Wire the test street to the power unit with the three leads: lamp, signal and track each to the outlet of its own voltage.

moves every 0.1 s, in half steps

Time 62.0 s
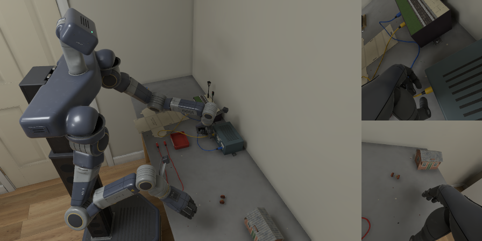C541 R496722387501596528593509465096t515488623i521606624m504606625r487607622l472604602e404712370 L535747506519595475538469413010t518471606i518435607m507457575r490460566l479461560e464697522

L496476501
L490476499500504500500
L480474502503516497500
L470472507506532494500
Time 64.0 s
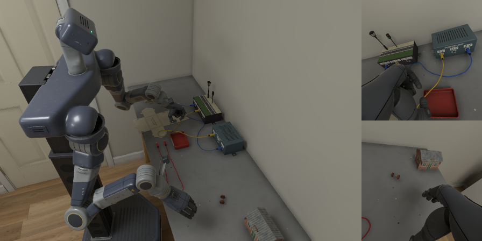C541 R496722387501596528593509465096t515488623i521606624m504606625r487607622l472604602e404712370 L493719507510596475423491437010t518471606i518435607m507457575r490460566l479461560e413710542

L497498501
B500501500
B499507504
B498518511
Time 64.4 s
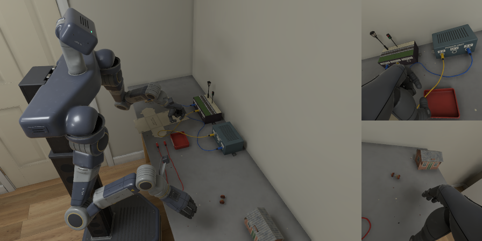C541 R496723388501596528593509465096t515488623i521606624m504606625r487607622l472604602e405712371 L492718508510596475423492437010t518471606i518435607m507457575r490460566l479461560e413709544

B496531519
B493542526
B491551532
B491556535
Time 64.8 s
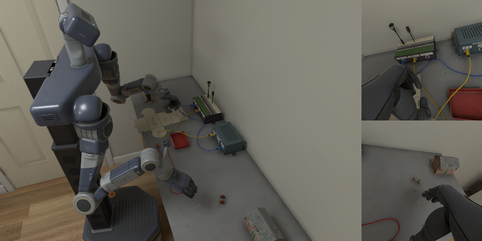C541 R496722413499596528596509472096t515488623i521606624m504606625r487607622l472604602e406712389 L483719532512596476428491431010t518471606i518435607m507457575r490460566l479461560e401709562

B491559537
B490559537
R499500497 B490556535
B492550532
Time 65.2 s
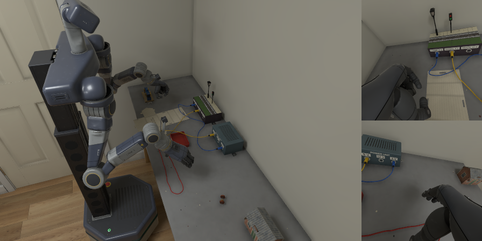C541 R493722450496596527598509483096t515488623i521606624m504606625r487607622l472604602e407712416 L467719567515596477436491423010t518471606i518435607m507457575r490460566l479461560e382709587

B494542527
B495532520
B497521513
hold
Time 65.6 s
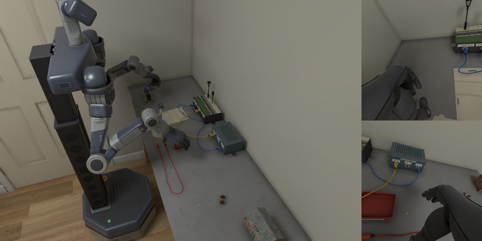C541 R489722471494596526599509489096t515488623i521606624m504606625r487607622l472604602e406712432 L456719586516596478441491420010t518471606i518435607m507457575r490460566l479461560e370710601

hold
hold
hold
hold
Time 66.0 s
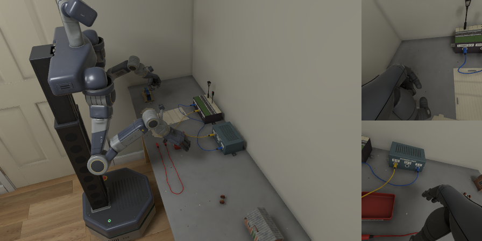C541 R490723471494596527599509489096t515488623i521606624m504606625r487607622l472604602e406712432 L456719586516596478441491419010t518471606i518435607m507457575r490460566l479461560e370710600

hold
hold
hold
hold
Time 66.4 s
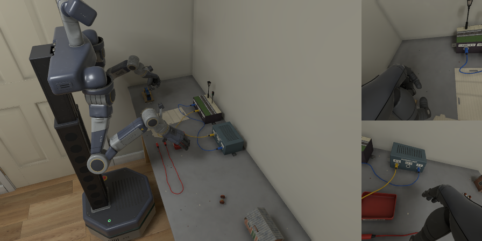C541 R490722472494596527599509490096t515488623i521606624m504606625r487607622l472604602e406712432 L456719587516596478441491419010t518471606i518435607m507457575r490460566l479461560e370709601

hold
Ri499500500m500493500r500499500
Ri497500500m500467494r500480501l501492504
Ri495500500m501444473r501448487l503463506
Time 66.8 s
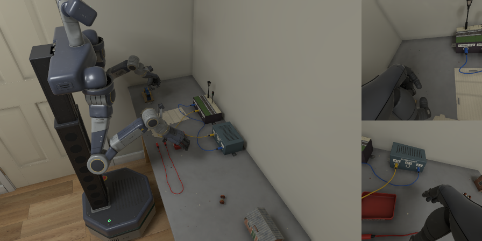C541 R490722471494596527599509490096t515488623i520606624m504595625r487602622l472603603e406712432 L456719586516596478441491419010t518471606i518435607m507457575r490460566l479461560e370709601

Ri495500500m502449457r502437457l507439486
Rm502472460r502457447l506445457
Rm501492478r502485460l504473453
Rm500498492r501499486l501496471
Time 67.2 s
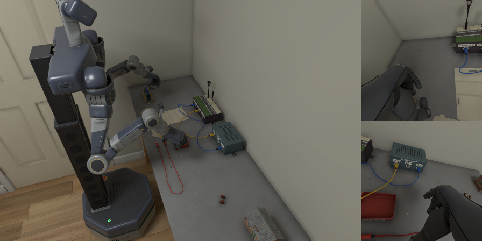C541 R490722471494596527599509490072t515488623i515605624m506544580r490540572l479537569e406712432 L456719586516596478441491419010t518471606i518435607m507457575r490460566l479461560e370709601

Rm500499494r500500498l500501493
Rr500500497l501501497
Rr500500498
R488508511500494500500t500508502i500486502r500500497
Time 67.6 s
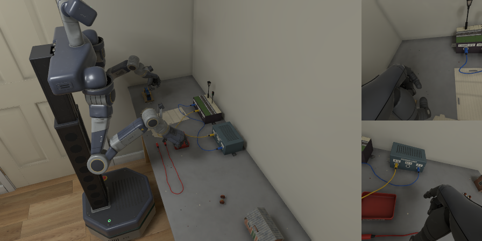C541 R490722471494596527599509490072t515488623i515605624m506543574r490540567l479539560e406712432 L456719586516596478441491419010t518471606i518435607m507457575r490460566l479461560e370709601

R472524532502480501500t500512501i500483498
R453540546501468498500t500511501i500485496e459468454
R433556547499460494500t500510498i500488486e443444426
R425564541498460492500t500509494i501488485e438434430
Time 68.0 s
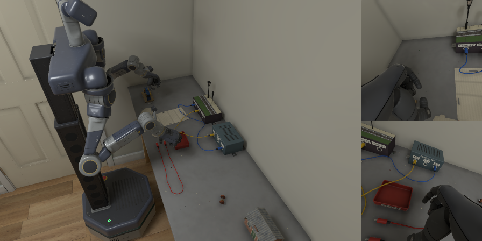C541 R482729479490596525599508507051t515500624i515587621m506543574r490540566l479539559e397705423 L456719587516596478441491419010t518471606i518435607m507457575r490460566l479461560e370710601

R429562535501468491500t500512486i501489488
R439554527503478492500t500511484i501490495
R456542519504488493500t501512488i501491499
R472528510503494495500t501512494i501495500
